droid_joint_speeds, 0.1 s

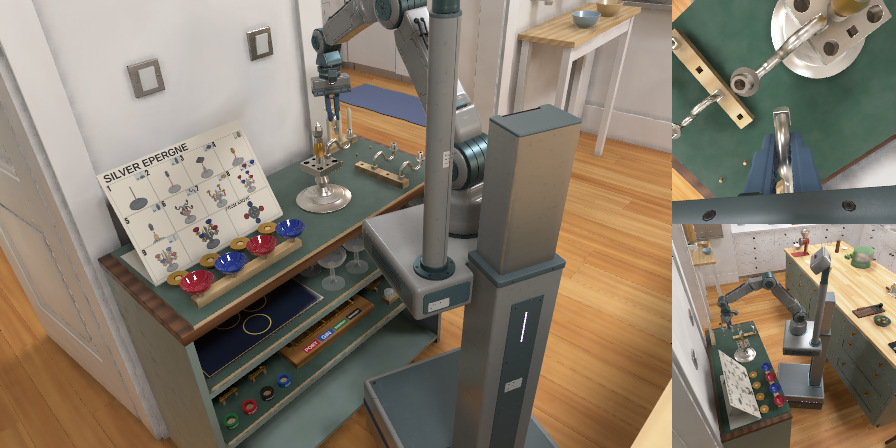R joints -15 31 -1 88 2 64 21, 582 136 224, -6 1 -100, 14 99 0, 11. Torso joints 548. Base. Camera -857 610 839, 79 -25 -55, -34 -94 -7

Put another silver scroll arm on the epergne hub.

[-0.24, -0.15, 0.26, 0.26, -0.18, -0.15, -0.45, 1.00, 0.000, 0.000, 0.000, 0.00]
